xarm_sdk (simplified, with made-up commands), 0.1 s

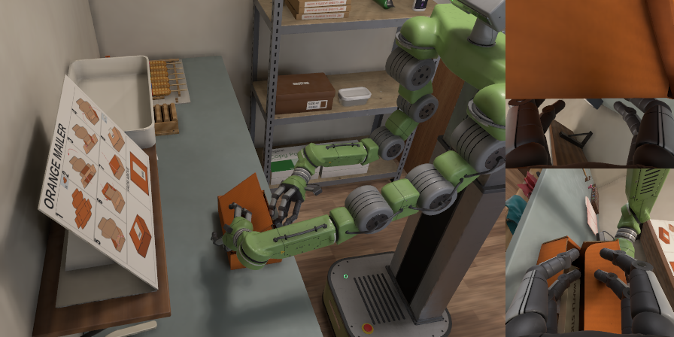R 542 55 906, 61 75 -25, 37 1 93, 30, tips 19 -23 147, 18 23 147, -18 14 145, -18 -23 147. L 696 39 889, 15 -85 -51, 61 48 -63, 81, tips 19 48 147, 18 -49 147, -18 -48 147, -18 48 147. Base. Camera 824 924 1889, -16 -74 -66, -98 19 3
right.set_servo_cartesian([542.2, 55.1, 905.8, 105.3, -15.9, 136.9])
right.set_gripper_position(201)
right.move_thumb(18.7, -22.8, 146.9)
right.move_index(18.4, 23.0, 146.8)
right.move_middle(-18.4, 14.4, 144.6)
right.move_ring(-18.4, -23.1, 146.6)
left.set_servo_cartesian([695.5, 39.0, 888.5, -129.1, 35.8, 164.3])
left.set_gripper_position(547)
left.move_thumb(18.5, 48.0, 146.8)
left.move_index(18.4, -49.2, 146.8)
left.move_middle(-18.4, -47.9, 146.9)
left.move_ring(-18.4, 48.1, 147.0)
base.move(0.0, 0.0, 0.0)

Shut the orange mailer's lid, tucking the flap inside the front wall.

right.set_servo_cartesian([543.4, 55.3, 905.9, 105.4, -16.2, 136.9])
right.move_thumb(18.7, -23.3, 146.3)
right.move_index(18.4, 22.2, 146.7)
right.move_middle(-18.4, 22.9, 146.7)
right.move_ring(-18.4, -22.7, 146.5)
left.set_servo_cartesian([694.7, 38.3, 887.3, -129.3, 35.7, 164.3])
left.set_gripper_position(444)
left.move_thumb(19.3, 45.2, 146.7)
left.move_index(18.4, -47.9, 146.6)
left.move_middle(-18.4, -48.3, 146.9)
left.move_ring(-18.4, 48.5, 147.0)
base.move(-0.2, 0.0, 0.0)
